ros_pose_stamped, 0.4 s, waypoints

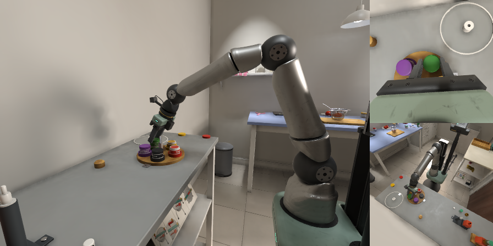R 632 6 60, 50 -3 -86, -6 -100 0, 43. Base. Camera 228 657 288, 36 -91 -21, -93 -37 -1
pose: {position: {x: 0.6322, y: 0.0063, z: 0.0595}, orientation: {x: 0.965, y: -0.030, z: 0.261, w: 0.007}}
gripper: {position: 0.0433}
base: {forward: 0.0000, left: 0.0000, turn_left: 0.000}

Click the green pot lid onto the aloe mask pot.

pose: {position: {x: 0.6322, y: 0.0063, z: 0.0546}, orientation: {x: 0.964, y: -0.033, z: 0.263, w: 0.009}}
gripper: {position: 0.0593}
base: {forward: -0.0004, left: 0.0000, turn_left: 0.000}
